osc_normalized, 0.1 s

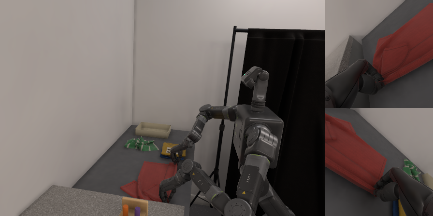R 408 -168 36, 0 0 -100, 100 0 0, 0, tips 15 37 125, 22 51 126, 3 49 126, -12 48 122, -28 49 109. L 408 217 36, 0 0 -100, -100 0 0, 0, tips 15 -36 125, 21 -50 125, 5 -51 127, -12 -47 122, -27 -49 110. Base. Camera 307 1186 760, 15 -96 -26, -98 -17 6

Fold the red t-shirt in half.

[-0.011, -0.003, -0.006, 0.000, 0.000, 0.000, 1.00, 0.000, 0.000, 0.000, 0.000, 0.000, 0.000, 0.000, 0.000, 0.000, 0.000, 0.000, 0.000, 0.000, 0.000, 0.000, -0.012, 0.001, -0.002, 0.000, 0.000, 0.000, 1.00, 0.000, 0.000, 0.000, 0.000, 0.000, 0.000, 0.000, 0.000, 0.000, 0.000, 0.000, 0.000, 0.000, 0.000, 0.000, 0.000, 0.000, 0.000]
